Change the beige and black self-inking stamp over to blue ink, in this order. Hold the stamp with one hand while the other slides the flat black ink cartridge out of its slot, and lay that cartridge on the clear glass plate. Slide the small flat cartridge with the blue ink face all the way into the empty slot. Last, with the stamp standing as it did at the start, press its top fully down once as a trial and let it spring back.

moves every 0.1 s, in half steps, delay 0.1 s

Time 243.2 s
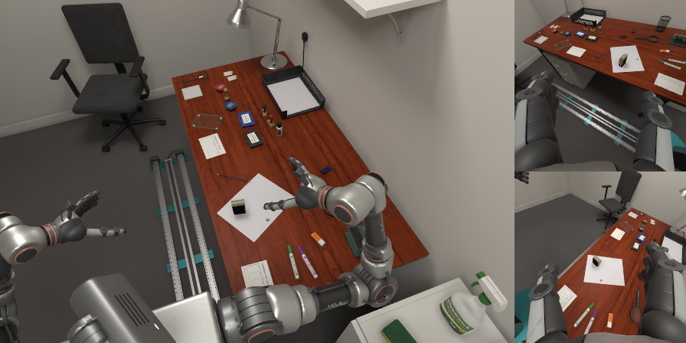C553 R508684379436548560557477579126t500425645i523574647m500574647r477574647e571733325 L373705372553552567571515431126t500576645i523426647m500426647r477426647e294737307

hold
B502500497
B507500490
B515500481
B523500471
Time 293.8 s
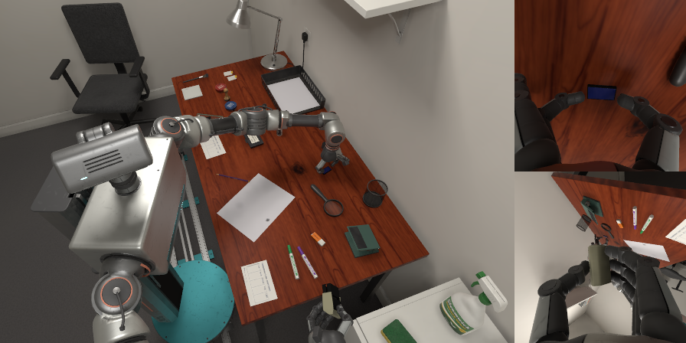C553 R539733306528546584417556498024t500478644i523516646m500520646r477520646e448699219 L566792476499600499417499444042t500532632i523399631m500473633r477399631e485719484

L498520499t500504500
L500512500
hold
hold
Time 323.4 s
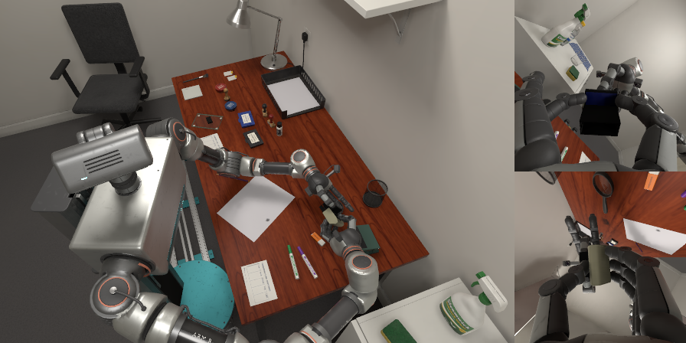C553 R552733375489545588427557462025t500477645i523516646m500520646r477520646e494705270 L554731387542498409446419476039t500530630i523416642m500474631r477416642e456762464

L496500500502500501500
L496498498501500503500t500481491i500503502m500524487r500503501
L496498498
Lt500480490i500503501m500526486r500503501
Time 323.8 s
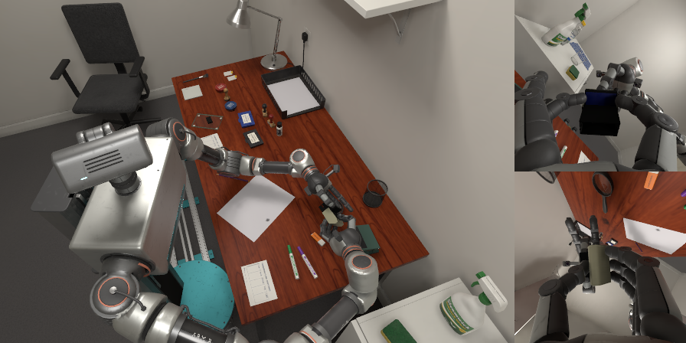C553 R551733375489545588427556462025t500477645i523516646m500520646r477520646e494705270 L554730387542499409447418476039t500530630i523419644m500473631r477419644e456762464

L498500499
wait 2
Lt500490496m500514494
Lt500501500m500501500
Lm500499500
Lt500502500m500498500
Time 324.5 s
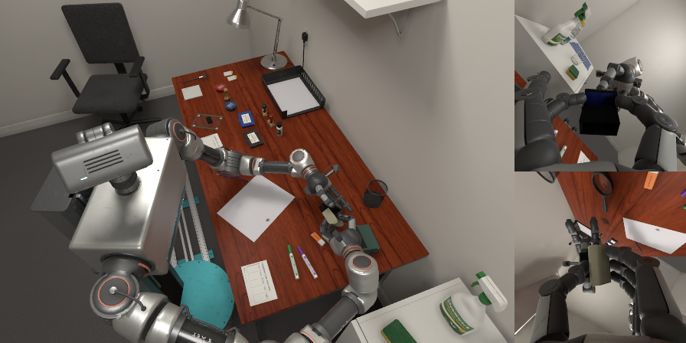C553 R551733375489545588427557462025t500477645i523516646m500520646r477520646e494705270 L553730387542499409447419476039t500530630i523422645m500473632r477421644e456762465

Lt500503500m500497500
Lt500504500i500497499m500495500r500497499
Lt500507504i500488494m500491505r500488494
Lt500506505i500486492r500486492
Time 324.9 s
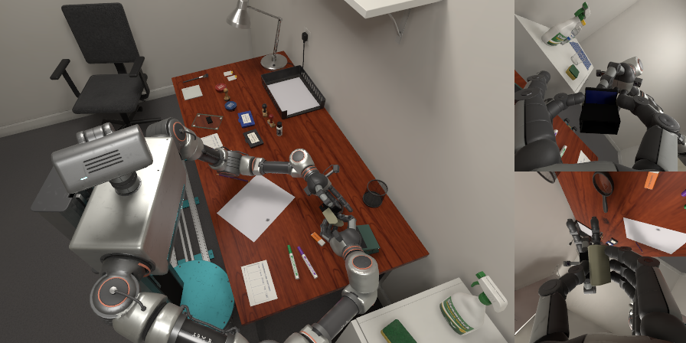C553 R552733375489545589427557462025t500477645i523516646m500520646r477520646e494705270 L553730387542499409447419476045t500533630i523420644m500470632r477420644e456762465

Li500486492m500495504r500486492
Lt500502502i500487491r500487491
Li500489492r500490492
hold
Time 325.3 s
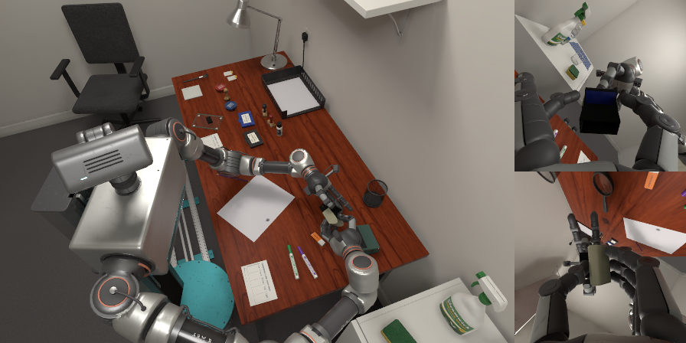C553 R552733375489545589427557462025t500477645i523516646m500520646r477520646e494705270 L553730387542499409447419476057t500538636i523402634m500463636r477402634e456762465

Lr500496497
Li500498498
hold
hold
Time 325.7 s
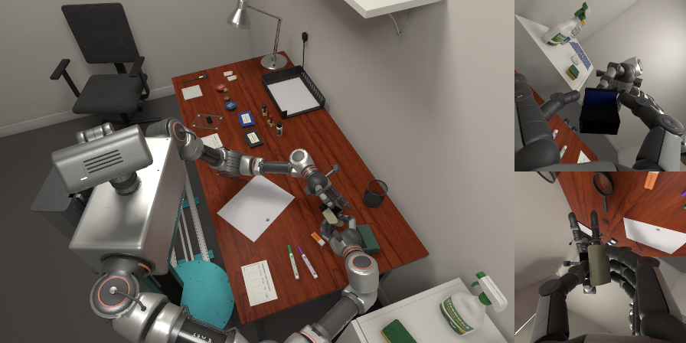C553 R552733375489545589427557462025t500477645i523516646m500520646r477520646e494705270 L553730387542499409447419476057t500538635i523398630m500463636r477399630e456762465

L494500513
L489500528
L483500543
L477498553
